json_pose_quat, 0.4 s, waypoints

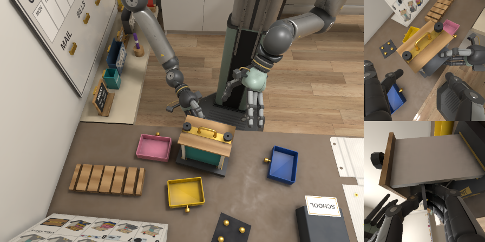R 480 -79 901, 69 72 -9, -7 -5 -100, 0, tips 0 -10 144, 23 7 146, 0 7 147, -23 7 146. L 457 18 1022, 51 -28 -81, -69 -69 -19, 89, tips 0 54 145, 23 -102 130, 0 -53 147, -23 -102 129. Base. Camera 911 9 1661, -47 -19 -86, -32 95 -3
{"right": {"position": [0.480, -0.079, 0.901], "rotation": [0.629, -0.681, 0.281, -0.248], "gripper": 0.000, "thumb": [0.000, -0.010, 0.144], "index": [0.023, 0.007, 0.146], "middle": [0.000, 0.007, 0.147], "ring": [-0.023, 0.007, 0.146]}, "left": {"position": [0.457, 0.018, 1.022], "rotation": [0.025, 0.869, -0.390, 0.304], "gripper": 0.089, "thumb": [0.000, 0.054, 0.145], "index": [0.023, -0.102, 0.130], "middle": [0.000, -0.053, 0.147], "ring": [-0.023, -0.102, 0.129]}, "base": [0.000, 0.000, 0.000]}

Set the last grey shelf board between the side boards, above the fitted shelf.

{"right": {"position": [0.482, -0.079, 0.901], "rotation": [0.628, -0.684, 0.280, -0.244], "gripper": 0.001, "thumb": [0.000, -0.011, 0.144], "index": [0.023, 0.008, 0.146], "middle": [0.000, 0.008, 0.147], "ring": [-0.023, 0.008, 0.146]}, "left": {"position": [0.458, 0.018, 1.021], "rotation": [0.024, 0.871, -0.387, 0.302], "thumb": [0.000, 0.055, 0.145], "index": [0.023, -0.102, 0.129], "ring": [-0.023, -0.103, 0.129]}, "base": [0.001, -0.001, 0.000]}
